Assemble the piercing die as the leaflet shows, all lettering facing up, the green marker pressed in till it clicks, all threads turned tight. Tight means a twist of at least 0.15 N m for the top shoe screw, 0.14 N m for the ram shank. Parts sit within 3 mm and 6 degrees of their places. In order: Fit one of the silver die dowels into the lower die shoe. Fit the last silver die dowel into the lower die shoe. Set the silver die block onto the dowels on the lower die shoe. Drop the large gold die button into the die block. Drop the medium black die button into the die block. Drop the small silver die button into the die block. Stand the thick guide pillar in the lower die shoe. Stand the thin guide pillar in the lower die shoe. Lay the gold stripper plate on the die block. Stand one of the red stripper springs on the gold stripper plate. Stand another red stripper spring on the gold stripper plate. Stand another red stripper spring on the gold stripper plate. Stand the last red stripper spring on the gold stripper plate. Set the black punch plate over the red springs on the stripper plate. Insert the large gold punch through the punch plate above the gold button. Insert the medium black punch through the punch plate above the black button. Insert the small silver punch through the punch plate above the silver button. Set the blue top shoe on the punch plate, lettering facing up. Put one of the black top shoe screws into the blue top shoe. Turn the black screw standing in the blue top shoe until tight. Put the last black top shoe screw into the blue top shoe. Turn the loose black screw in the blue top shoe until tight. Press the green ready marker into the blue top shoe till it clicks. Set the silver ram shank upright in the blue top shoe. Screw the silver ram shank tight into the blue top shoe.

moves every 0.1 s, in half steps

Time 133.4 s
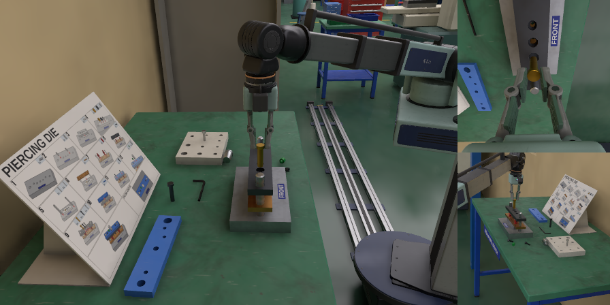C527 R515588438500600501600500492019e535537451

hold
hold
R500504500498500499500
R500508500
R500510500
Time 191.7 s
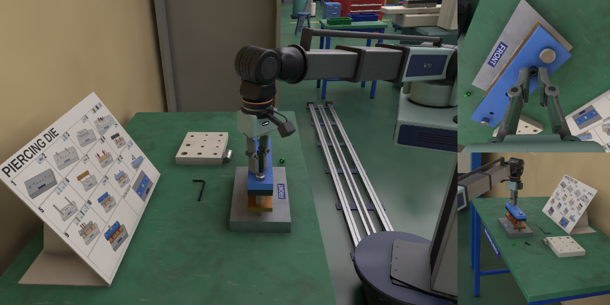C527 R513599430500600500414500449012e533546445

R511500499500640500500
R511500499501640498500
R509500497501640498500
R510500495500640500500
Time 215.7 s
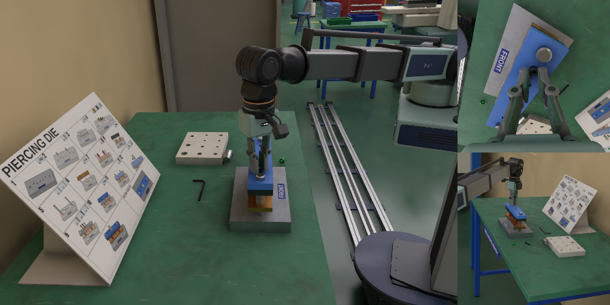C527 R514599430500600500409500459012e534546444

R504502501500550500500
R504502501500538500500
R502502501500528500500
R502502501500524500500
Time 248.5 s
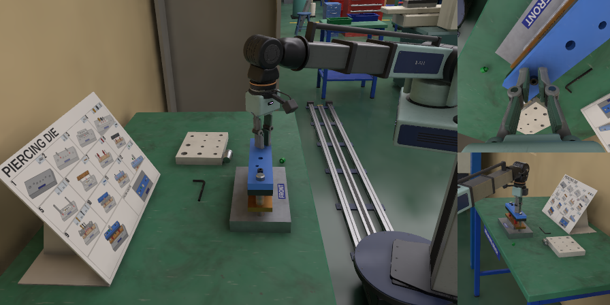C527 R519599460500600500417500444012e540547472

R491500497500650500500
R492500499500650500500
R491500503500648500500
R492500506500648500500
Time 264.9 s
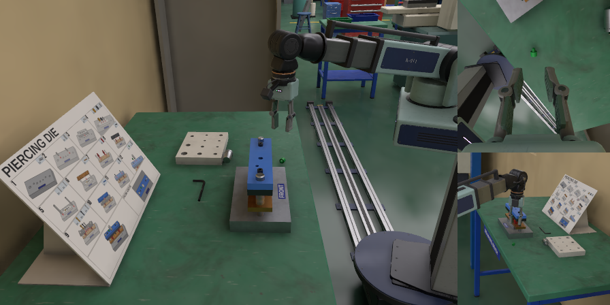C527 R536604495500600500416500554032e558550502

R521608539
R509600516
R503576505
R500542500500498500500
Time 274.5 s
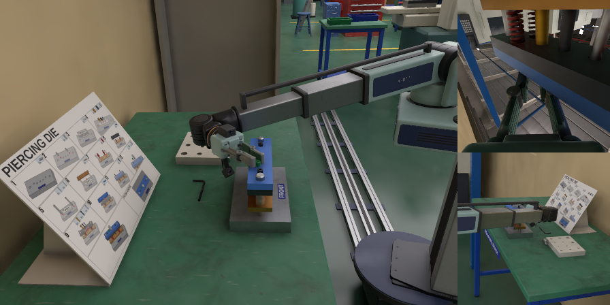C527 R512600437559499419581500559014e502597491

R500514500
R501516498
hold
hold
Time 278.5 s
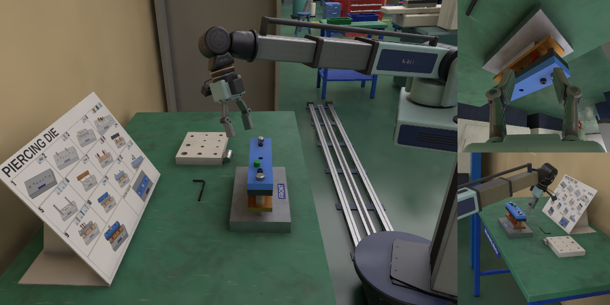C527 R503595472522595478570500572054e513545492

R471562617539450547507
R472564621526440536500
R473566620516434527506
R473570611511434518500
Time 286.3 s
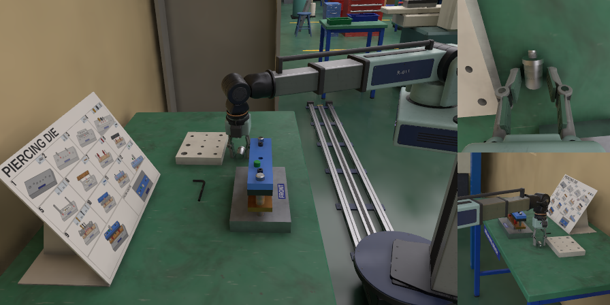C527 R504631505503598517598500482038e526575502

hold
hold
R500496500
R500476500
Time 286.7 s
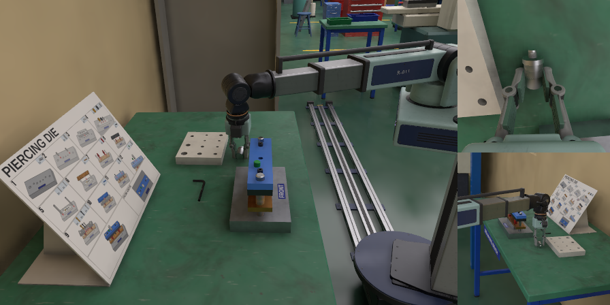C527 R504631505503598517598500482024e526575502

R500450500
R500416500
R500390500
R501374496497500501500
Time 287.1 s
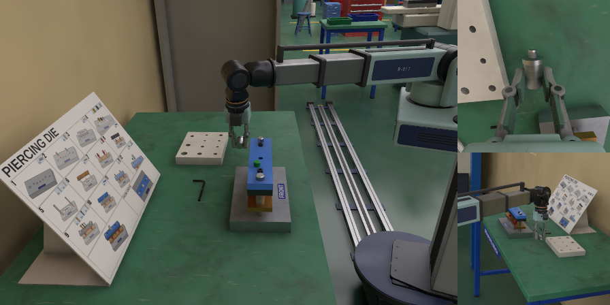C527 R504619505503599517598500482024e526565503

R501374490493496502500
R506388464473488504500
R508410437452478505500
R514438414435472506500
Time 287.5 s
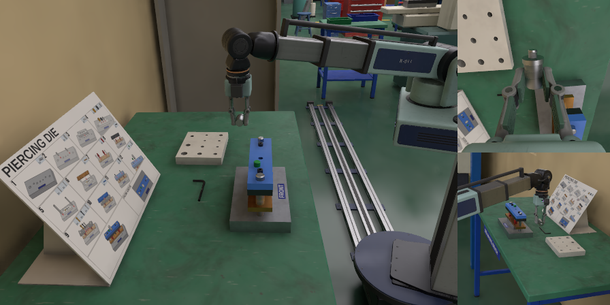C527 R505599500501600504599500488024e528547504

R515458404425468502500
R517472400422466499500
R517476398421466497500
R519476399420466492500
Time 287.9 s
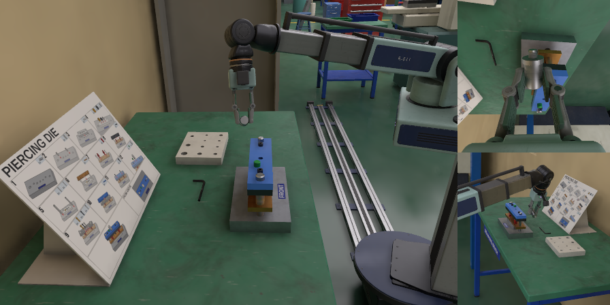C527 R508593483504592461600499508024e530545511

R517474398420468488500
R518474401421466484500
R518474401422466480500
R520474403423466477500
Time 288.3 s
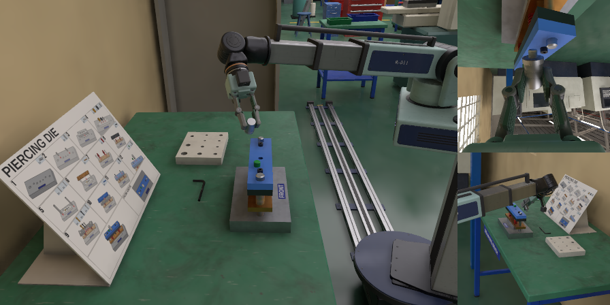C527 R511588466522564426596499528024e523555513

R517476405425468473500
R518488409430468470500
R517504419436470470500
R510528444457480477500
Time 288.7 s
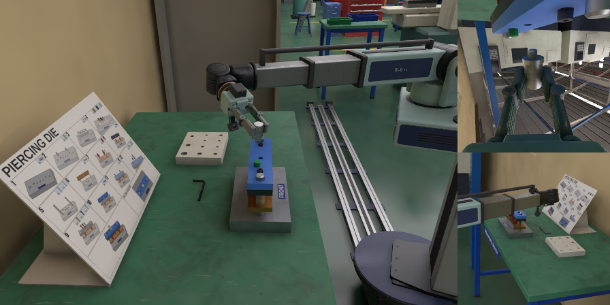C527 R515586450545524414589500547024e513572505

R505542472
R503534492
R503518499
R500506500500500500500
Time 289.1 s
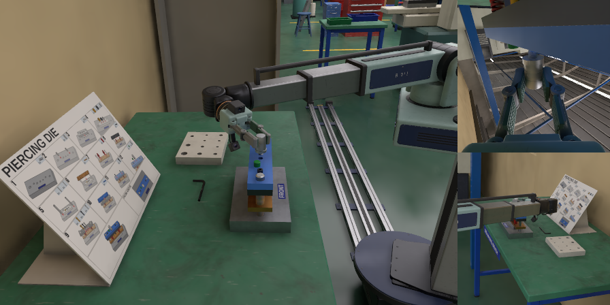C527 R515591446550513414587500550024e511583502

hold
hold
hold
R500502500501500503500
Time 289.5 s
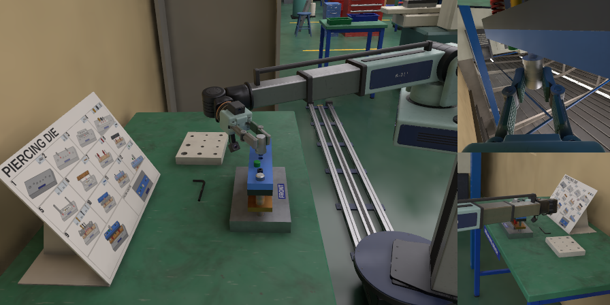C527 R515592446550513414587500550024e511583502

R500506500
R500508500
R500508500
R500508500
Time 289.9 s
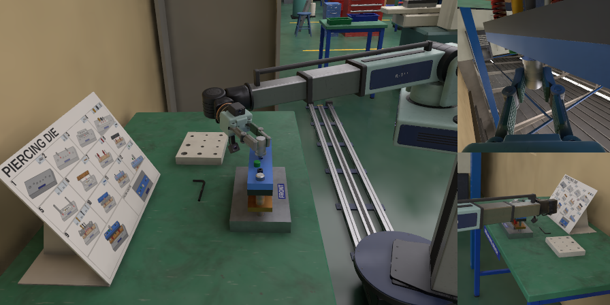C527 R515593446550514414587500550024e511583501

R500510500
R500510500
R500510500
hold
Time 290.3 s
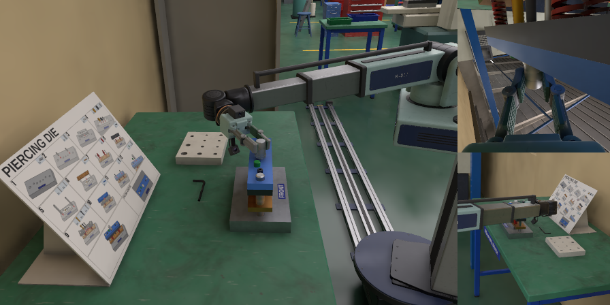C527 R515595446550514414587500550024e511585501

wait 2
R500502500499500502510
R500502500499500502508
hold
R500500500500500500500
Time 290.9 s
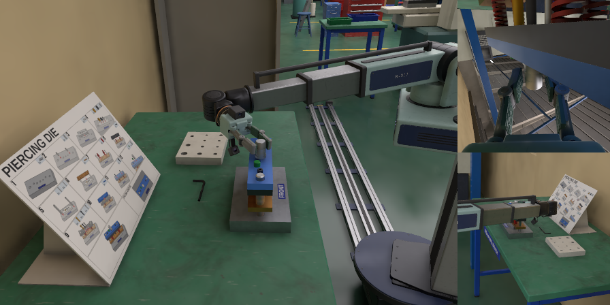C527 R515595446550514414587501550033e511585502

hold
hold
R500486500
R500460500
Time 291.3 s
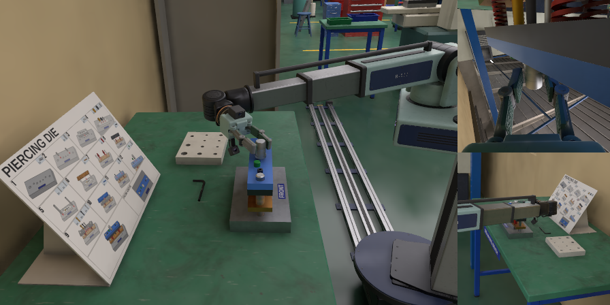C527 R515594446550514414587501550032e511585502

R503434499509498505500
R503416499525494515500
R503424497544490525500
R503446499559486537500
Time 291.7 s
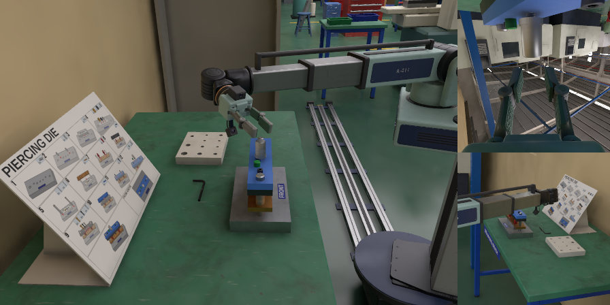C527 R516582446550528418585501553032e511567499

R502474501568482544500
R500492500570480551500
R499500502567476552500
R499504502564468555500
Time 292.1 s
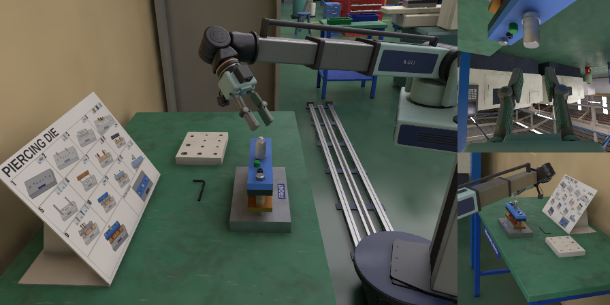C527 R516579446544570444578500562032e514544486

R499504502556456554500
R499504502546444551500
R499504502535434546503
R499502502527426541500
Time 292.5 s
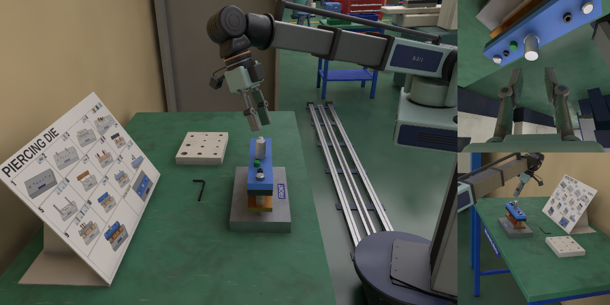C527 R516580446529593479555501583032e521533469

R500502500518420535500
R500502500509416530500
R498502499504414525500
R498500499502412520500
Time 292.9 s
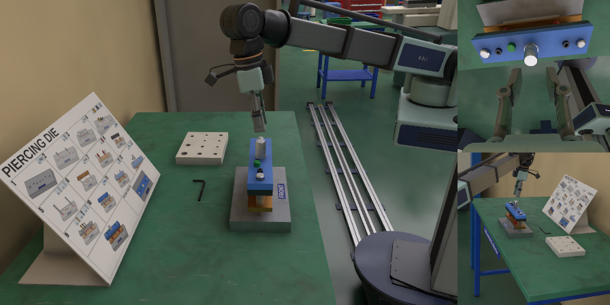C527 R516580446516599498510501600035e528530460

R499500497499410515500
R501500496498410512500
R501500498497410508500
R501500498496410505500
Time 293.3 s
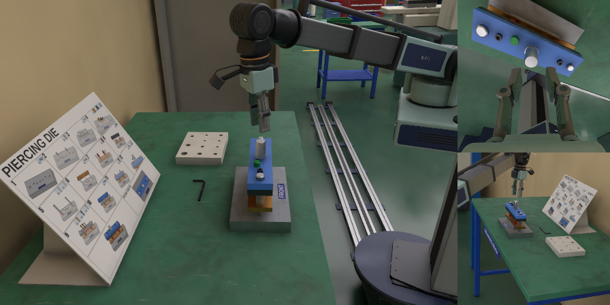C527 R516580446507600503457500590035e532530457

R501502498496410505500
R501504498497410503500
R503504497497410503500
R501506496495408503500
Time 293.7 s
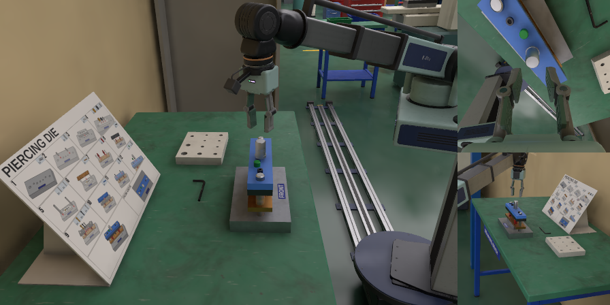C527 R516580445503600504417500555035e534530456

R501508498495408503500
R501512498496410501500
R501522498496414501500
R501540496496418501500
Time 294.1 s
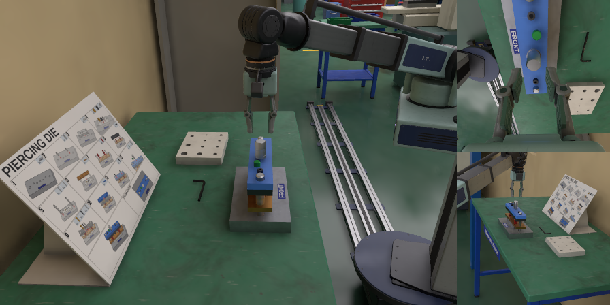C527 R516583445500600502400500504035e536532457

R501554498496436501500
R500564500498462499500
R500554500
hold
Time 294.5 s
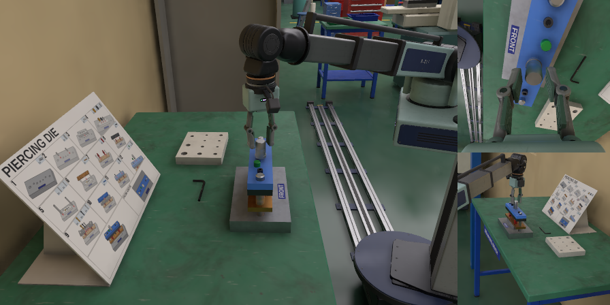C527 R516592445500600500403500476035e536541458

hold
hold
R500500500
hold
R500502500500524500484
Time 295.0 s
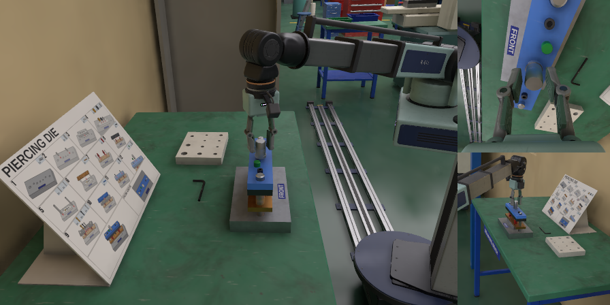C527 R516594445500600500403500476035e537542458

R500502500500568500500
R500502500500608500500
R500500500500630500500
R500500500500636500500
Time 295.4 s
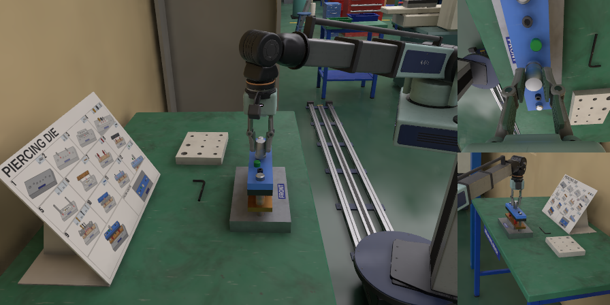C527 R516594445500600500404500527024e536542458

R500500500500636500500
R500500500500636500500
R500500500500638500500
R502500501500638500500
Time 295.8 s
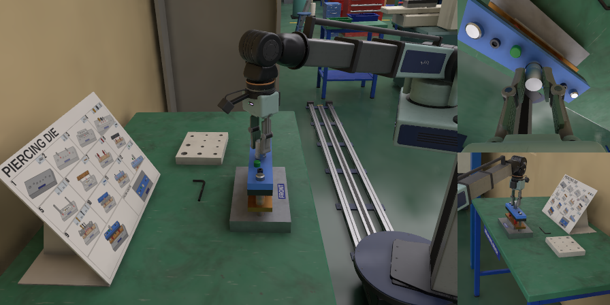C527 R516594445500600500454500589024e536542458

R502500501500638500500
R502500501500638500500
R500500500500638500500
R500500500500636500500
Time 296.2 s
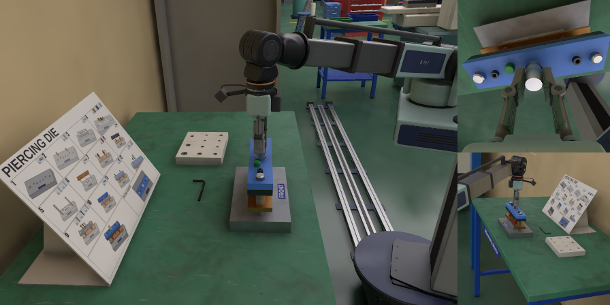C527 R516594445500600500534500594024e537542458

R500500500500636500500
R500500500500636500500
R500500500500638500500
R501500498500638500500
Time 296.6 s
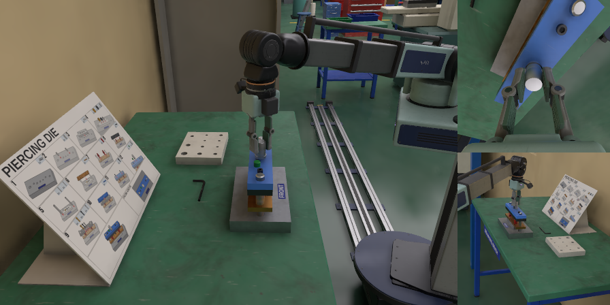C527 R516594445500600500592500540024e537542458

R501500498500638500500
R501500498500638500500
R500500500500638500500
R500500500500586500510
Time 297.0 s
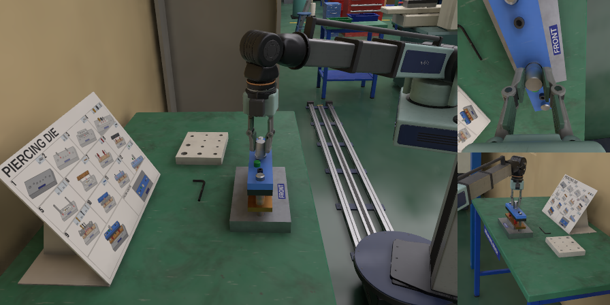C527 R516594445500600500592500460024e537542458

R500500500500496500507
R500500500500412500500
R500500500500368500500
R500500500500356500500
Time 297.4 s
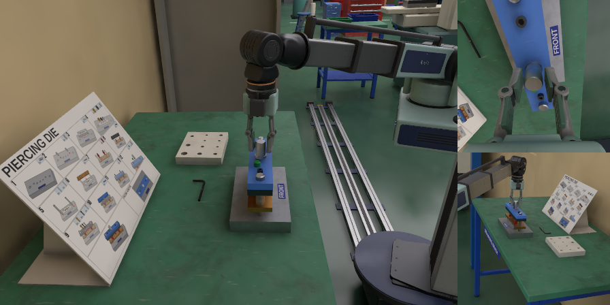C527 R516594445500600500599500484031e537542458

R500500500500354500500
R500500500500352500500
R500500500500352500500
R500500500500352500500
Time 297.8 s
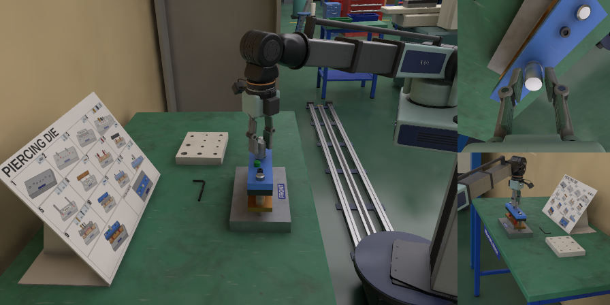C527 R516594445500600500575500566031e537542458

R500500500500352500500
R500500500500352500500
R500500500500354500500
R500500500500354500500
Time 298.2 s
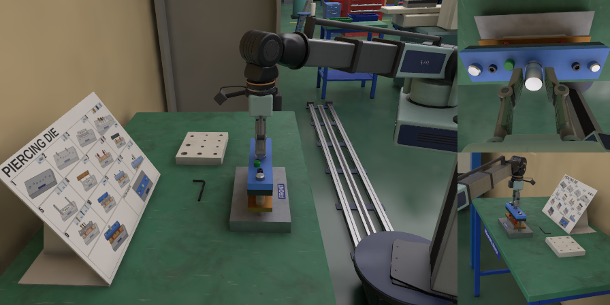C527 R516594445500600500497500600031e537542458

R500500500500354500500
R500498500500352500500
R500498500500352500500
R500500500500352500500
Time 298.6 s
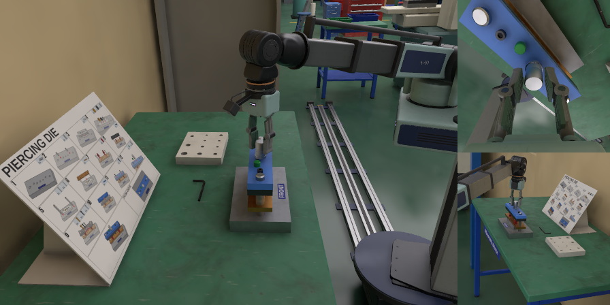C527 R516594445500600500421501561031e536542458

R500500500500352500500
R500500500499352502500
R500500500499354502500
R500500500499354502500
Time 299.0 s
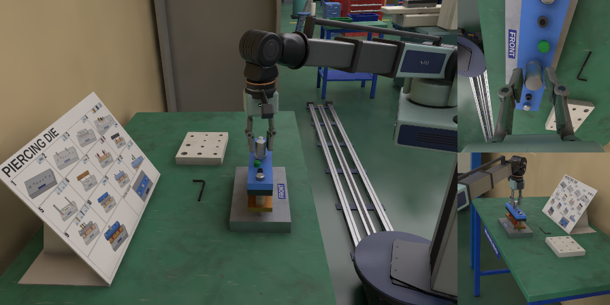C527 R516594445500600500402500478031e537542458

R500500500500354500500
R500500500500352500500
R500500500500352500500
R500500500500352500500
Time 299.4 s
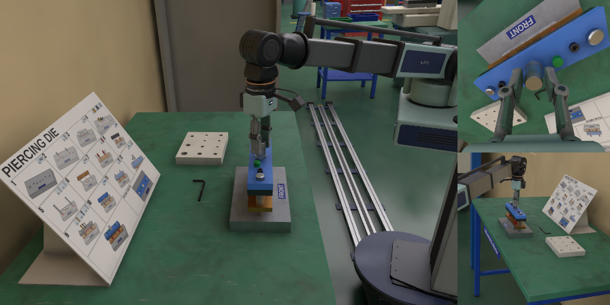C527 R516594445500600500455500411031e537542458

R500500500500352500500
R500500500500406500487
R500500500500498500500
R500500500500586500500
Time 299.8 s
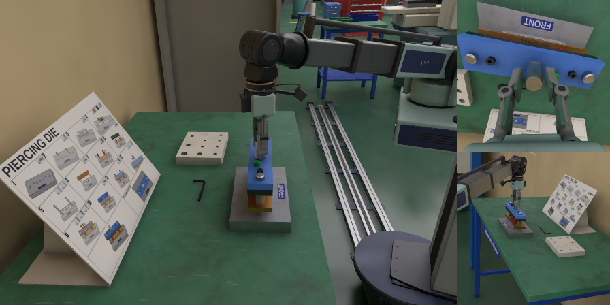C527 R516594445500600500511500401030e536542458

R500500500500632500500
R500500500500644500500
R500500500500646500500
R500500500500648500500
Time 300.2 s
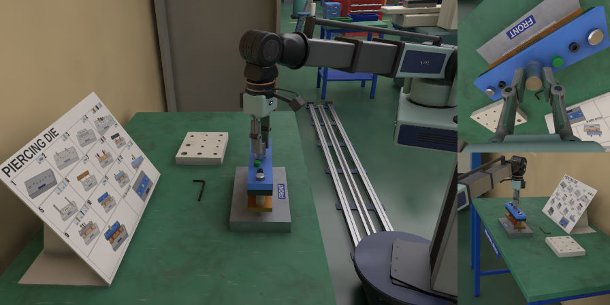C527 R516594445500600500436500423024e537542458

R500500500500648500500
R500500500500648500500
R500500500500648500500
R500500500500648500500
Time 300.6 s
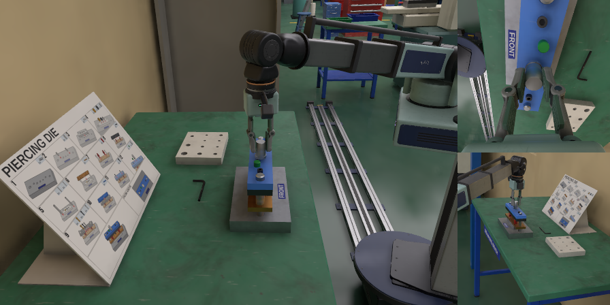C527 R516594445500600500400500501024e537542458

R500500500500648500500
R500500500500648500500
R500500500501648498500
R500500500501646498500
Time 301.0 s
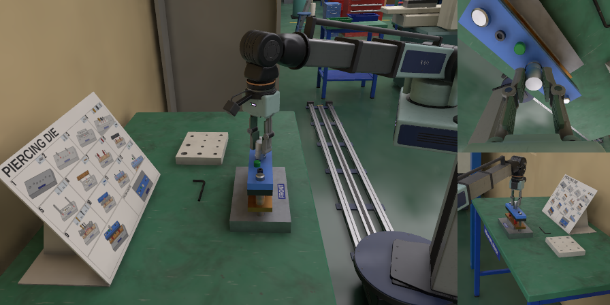C527 R516594445500600500437500578024e537542458

R500500500500646500500
R500500500500648500500
R500500500500648500500
R500500500500648500500
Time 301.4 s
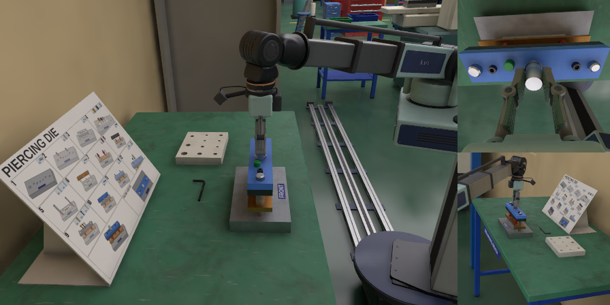C527 R516594445500600500509500600024e537542458

R500500500500648500500
R500500500500648500500
R500500500500648500500
R500500500500646500500
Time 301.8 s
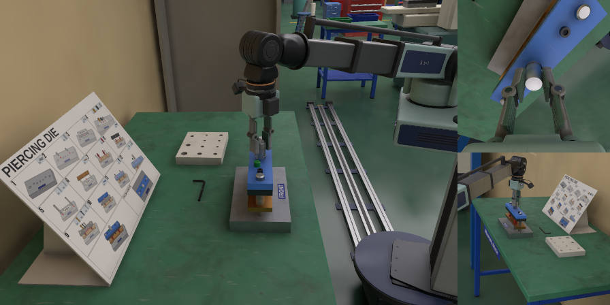C527 R516594445500600500588500547024e537542458

R500500500500646500500
R500500500500648500500
R500500500500648500500
R500498500500622500500
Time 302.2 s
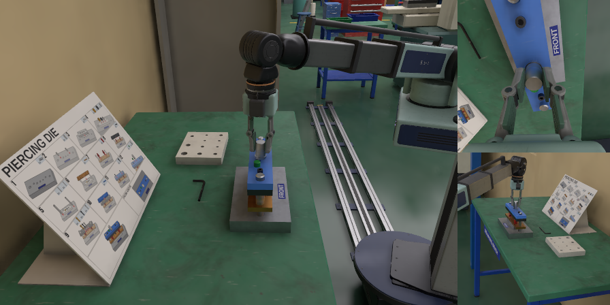C527 R516594445500600500593500462024e537542458

R500498500500574500500
hold
hold
hold
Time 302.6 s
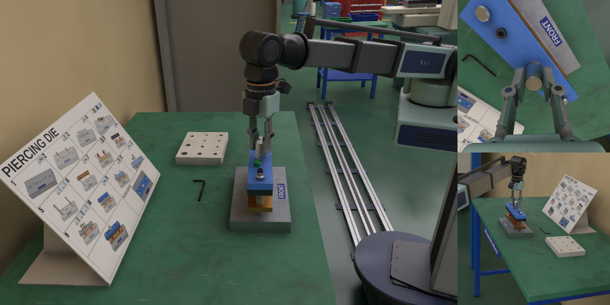C527 R516594445500600500576500435024e537542458

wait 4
R500496500
hold
hold
R500496500500500500510
R500496500500500500507
hold
hold
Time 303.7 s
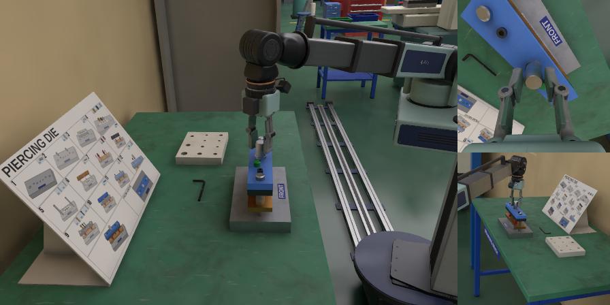C527 R516594445500600500576500435031e537542458

R500500500500474500500
R500498500500428500500
R500498500500384500500
R500498500500362500500
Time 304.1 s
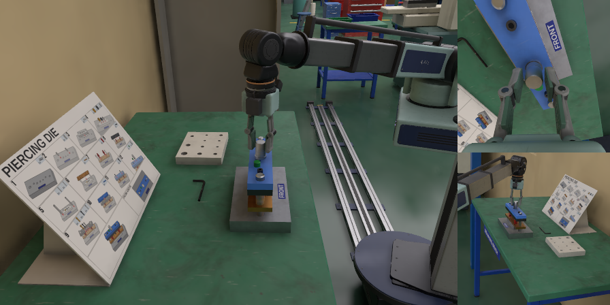C527 R516594445500600500593500463031e536542458

R500500500500354500500
R500500500500352500500
R500500500500352500500
R500500500500352500500
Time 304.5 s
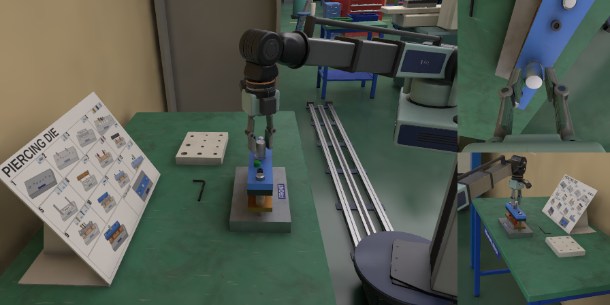C527 R516594445500600500588500548031e537542458

R500500500500354500500
R500500500500354500500
R500500500500352500500
R500500500500352500500
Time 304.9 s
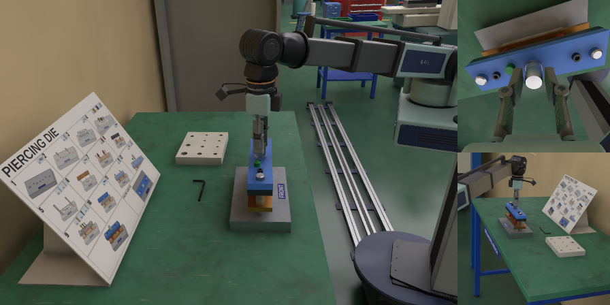C527 R516594445500600500519500598031e537542458

R500500500500352500500
R500500500500354500500
R500500500500352500500
R500500500500352500500
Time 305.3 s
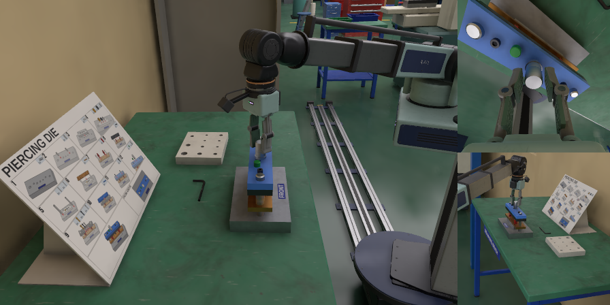C527 R516594445500600500436500577031e537542458

R500500500500352500500
R500500500500354500500
R500500500500354500500
R500500500500352500500
